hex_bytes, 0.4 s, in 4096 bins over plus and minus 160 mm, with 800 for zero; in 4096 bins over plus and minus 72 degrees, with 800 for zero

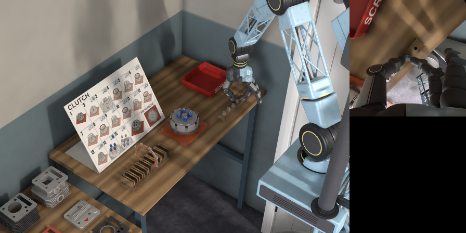R 295 1439 1837, 4 100 0, 100 -4 0, 12, tips 0 -19 175, 30 99 175, 0 16 178, -30 95 176. Base. Camera 1486, 1 65 76, 100 -1 0

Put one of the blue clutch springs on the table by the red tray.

803810666800800800E638007F28018008C977E80080B7F48008F1772800800800
